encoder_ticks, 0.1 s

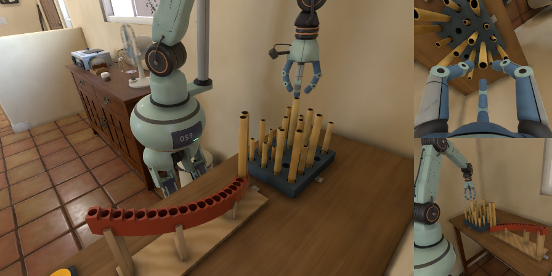R joints -29 15 104 -4 55 -86, 399 215 251, 0 0 -100, -46 89 0, 39, tips 0 -28 146, 23 13 146, -24 14 146. Torso joints 287. Base. Camera 780 -421 520, -69 50 -52, 62 79 -7
1723,2214,3233,1999,2676,1064,39,0,-28,146,23,13,146,-24,14,146,287,0,0,2048

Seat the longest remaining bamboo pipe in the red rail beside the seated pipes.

1724,2216,3235,1999,2671,1064,39,0,-28,146,24,14,146,-25,14,147,287,0,0,2048
